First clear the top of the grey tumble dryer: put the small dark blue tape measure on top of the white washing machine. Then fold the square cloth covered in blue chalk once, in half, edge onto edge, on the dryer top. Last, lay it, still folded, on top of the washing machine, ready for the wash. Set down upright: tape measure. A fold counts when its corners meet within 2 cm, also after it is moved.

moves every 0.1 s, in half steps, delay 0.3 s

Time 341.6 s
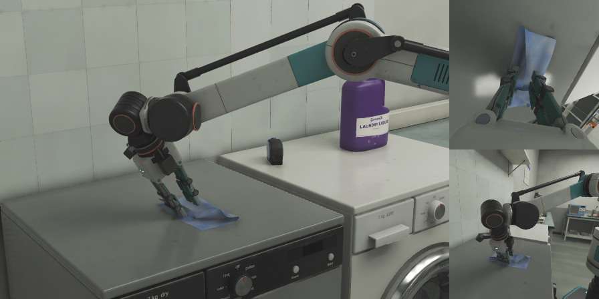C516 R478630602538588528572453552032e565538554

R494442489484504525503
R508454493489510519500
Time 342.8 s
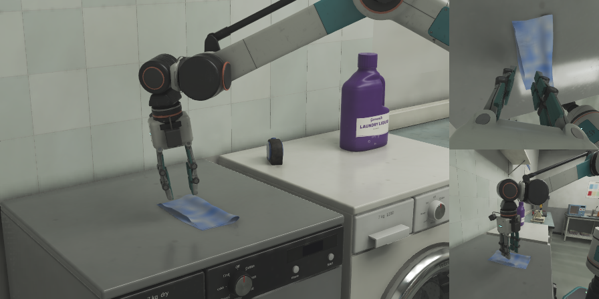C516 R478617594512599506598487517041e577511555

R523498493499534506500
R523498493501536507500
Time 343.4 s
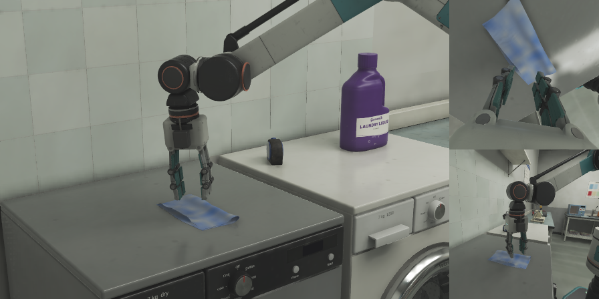C516 R485618591508600503597493476047e582504555

R521500492500536504504
R521500492502534505500
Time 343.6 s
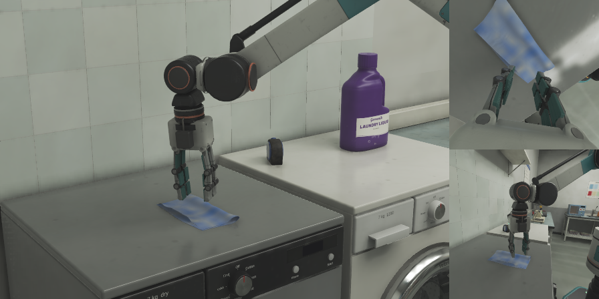C516 R487618590506600502593495464047e583501555

R523498493502534505500
R524498491500536504500
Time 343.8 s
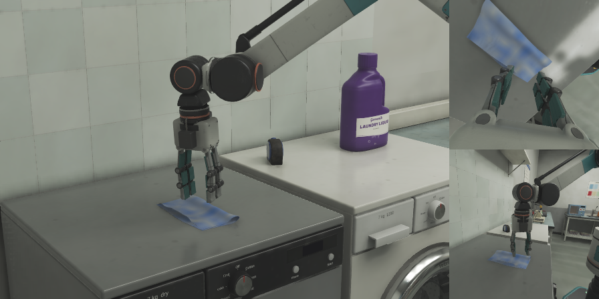C516 R490618590505600501587496451052e585499555

R521498492499536506500
R521498492501534507503
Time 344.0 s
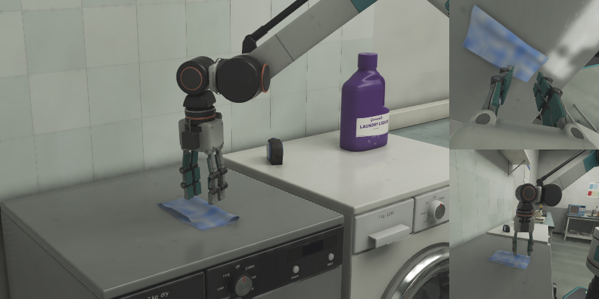C516 R492619589503600502580499440052e586497554

R518498495501526503500
R509498495500512500500
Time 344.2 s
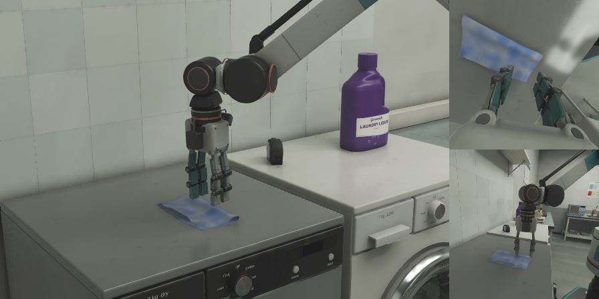C516 R494619588501600501571500429052e588495554

R503498499
hold
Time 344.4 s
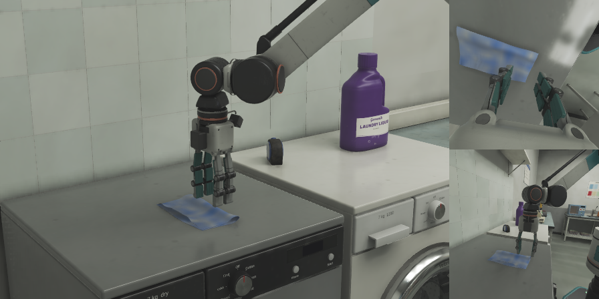C516 R496619587499600502561502421055e590493553

hold
R503520499
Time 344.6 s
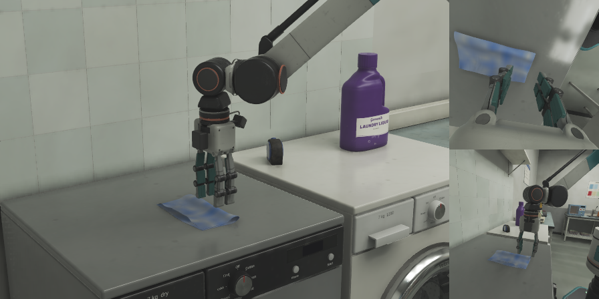C516 R497619587499600502559502419055e590492553

R504546497500502500500
R503558495
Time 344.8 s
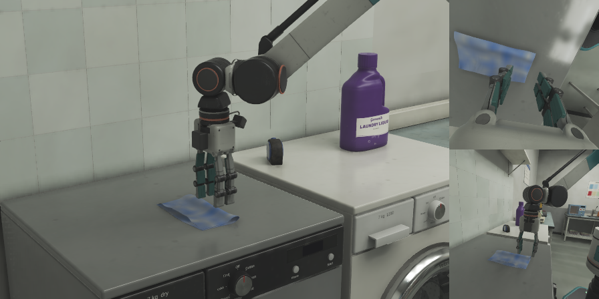C516 R497619587499600502559502419055e590492553

R502554496
R503540499
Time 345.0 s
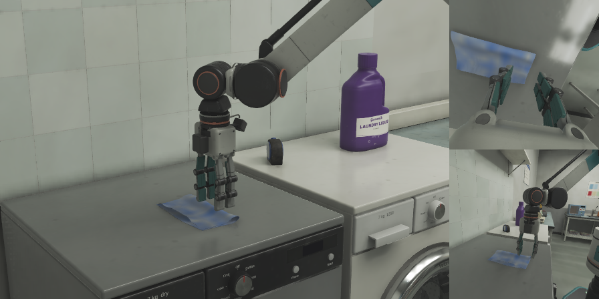C516 R497623587499600502559502419055e590493553

R502524501500500500488
R500508504
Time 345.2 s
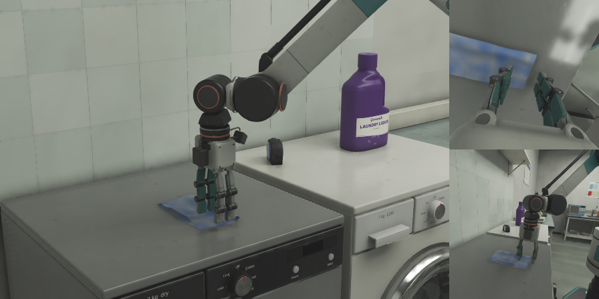C516 R497630586499600502558502419055e587497554

R496508509500500500478
R492510512
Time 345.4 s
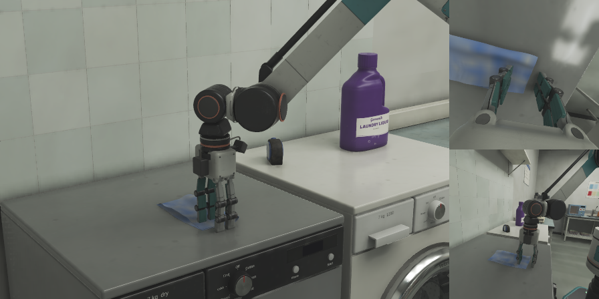C516 R497633586499600502558502419056e585499555

R492510512498500499490
R492510512500500500490
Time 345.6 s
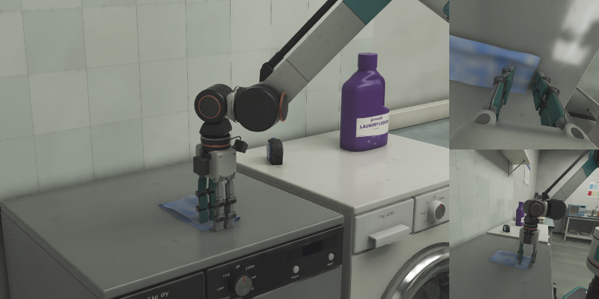C516 R497633587499600502558502419042e584500555

R493510510500500500490
R493510510498500499490
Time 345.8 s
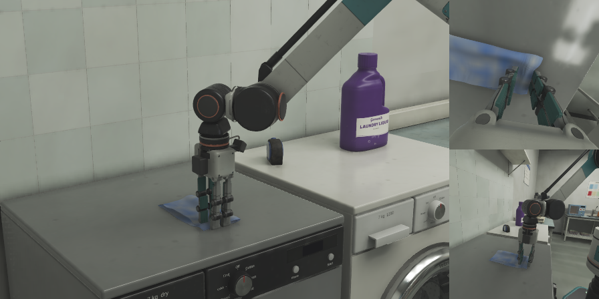C516 R496633588499600502558503419030e584500556

R493510510498500499491
R493510510498500499493
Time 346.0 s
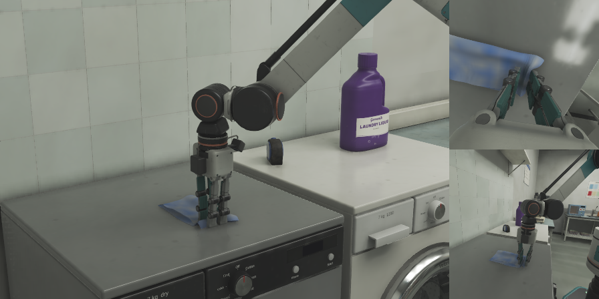C516 R495633589498600502558503418020e584501556

R495512511
hold
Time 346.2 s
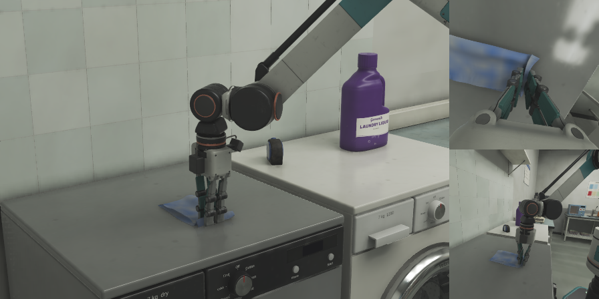C516 R494633590498600502558503418010e583502557

hold
hold
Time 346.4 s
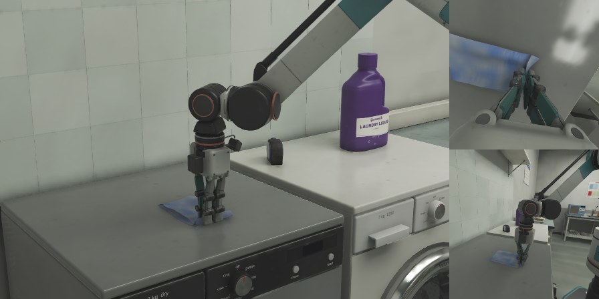C516 R494633591499600501558502418006e583503557

R496484509
R493454514499500497500
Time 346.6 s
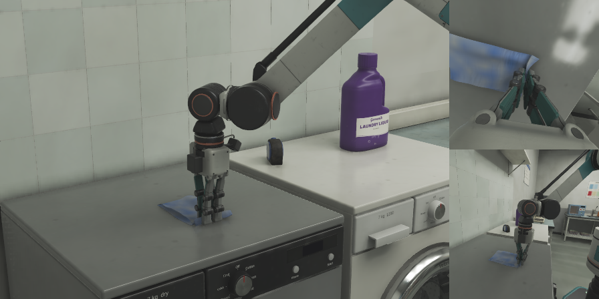C516 R494633591498600501558502418006e583503558

R495420515
R499398515498498499500
R503394517498484499500
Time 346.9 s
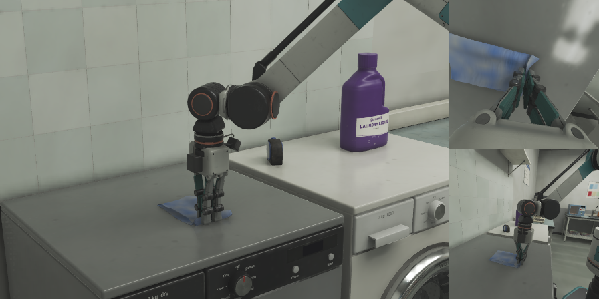C516 R493632592499600501558502418006e583503558

R507400519500470500500
R510404520500464500500
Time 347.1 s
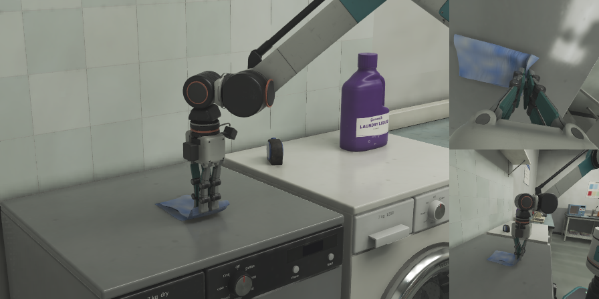C516 R492624594500600501558501418006e586499557

R518408524500462500500
R526420530500462500500
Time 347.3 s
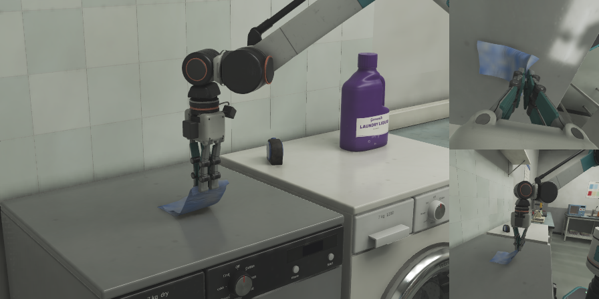C516 R492613596500600500562500421006e589495557

R531434537500462500500
R540452546500462500500
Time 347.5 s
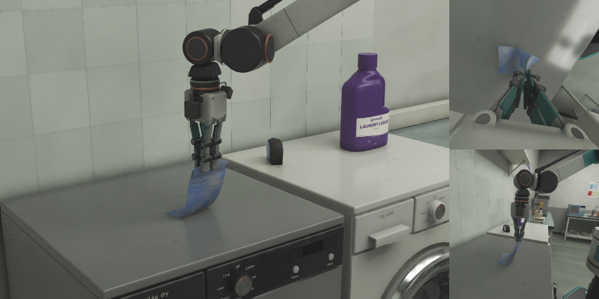C516 R493603598500600500572500430006e593491557

R550466554500462500500
R560482561500464500500
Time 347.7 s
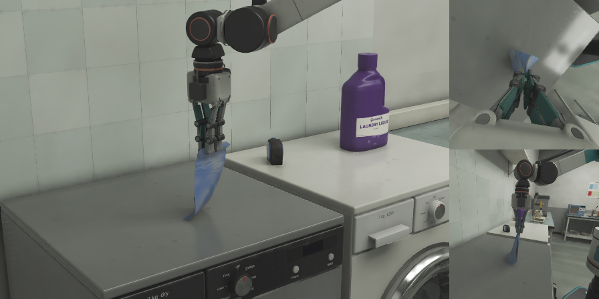C516 R495594602500600500581500441006e597487557

R566492566500464500500
R567498569500462500490
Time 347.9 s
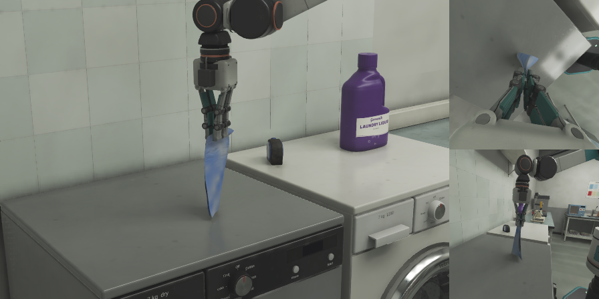C516 R499589607501600500589500454006e601484558

R566500571500462500500
R566500571502464501500
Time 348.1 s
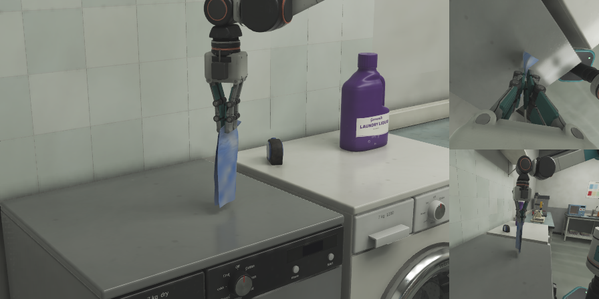C516 R505587613500600500594500467006e605482559

R567498569503464499500
R569498570501462498500
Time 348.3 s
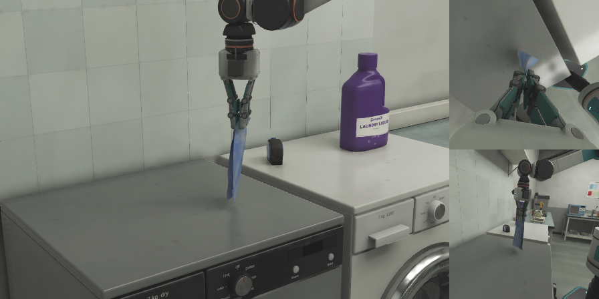C516 R513587621500600499598500481006e608481562

R567498569500462500500
R569502565500464500500
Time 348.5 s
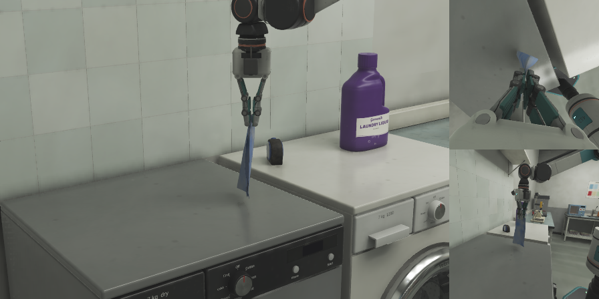C516 R520587629499600499600500495005e611480565

R572506563503466499500
R577512556503474499500
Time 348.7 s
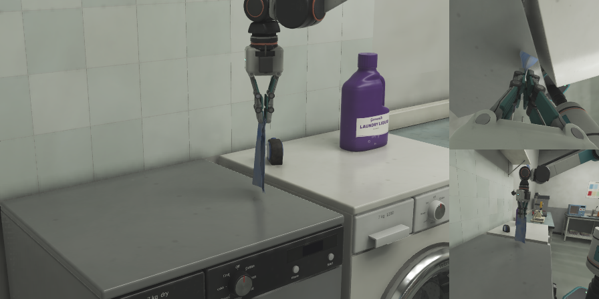C516 R527587637500600500600500509005e614480567

R581520549501484498500
R586530543
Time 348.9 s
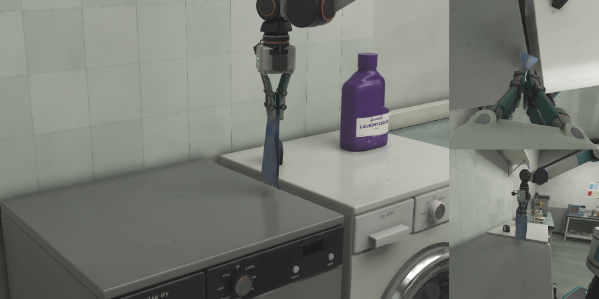C516 R535588645500600499597501523005e617479570

R589538535500498500500
R586544529
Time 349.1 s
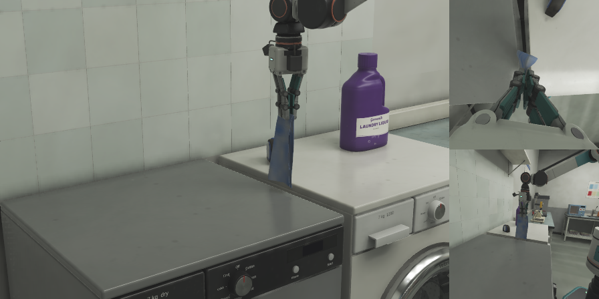C516 R543589652500600500594500533005e620479573

R579550528
R572556525
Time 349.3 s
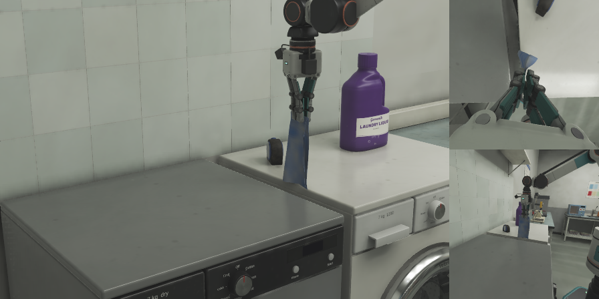C516 R552593657500600500593500536005e622479575

R569560523
R569560523
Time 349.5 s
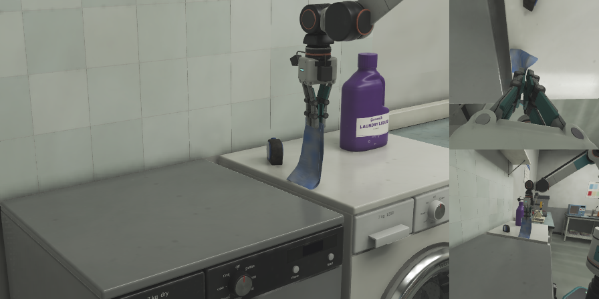C516 R562598661499600500593501536005e625479578

R569560523
R567556523
